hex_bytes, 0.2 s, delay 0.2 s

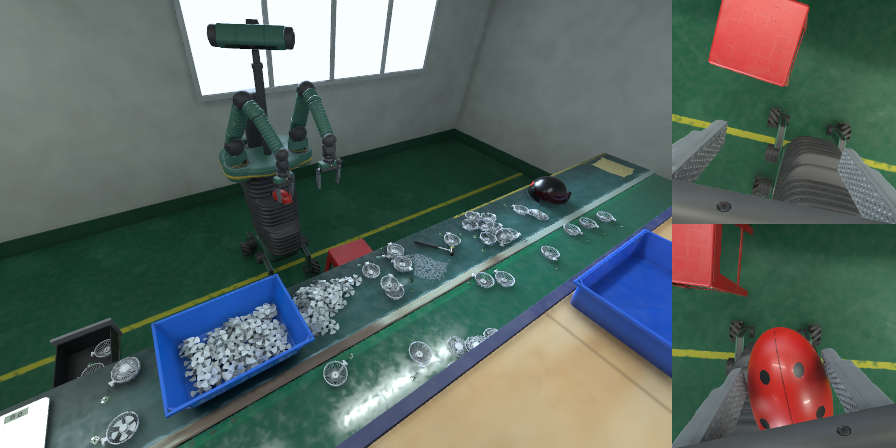R -247 986 1398, 1 100 0, -67 1 -74, 74. L -9 927 1460, 0 100 0, -85 0 -53, 110. Base. Camera 1432, 2 64 77, 100 -4 0

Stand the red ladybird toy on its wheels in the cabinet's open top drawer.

8027F87FF8008008005FF8007F38038008008000008027E0800
